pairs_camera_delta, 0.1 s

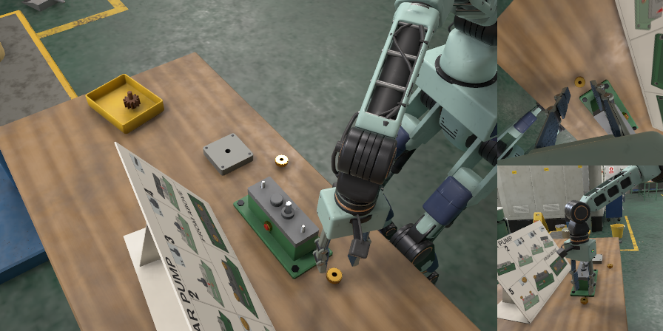R 164 170 870, 0 66 76, -97 17 -15, 50. Camera 840, -1 -67 -75

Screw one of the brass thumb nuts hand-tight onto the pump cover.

position x=+1 y=+12 z=+13 rotation rx=-0.5 ry=-10.8 rz=-12.7
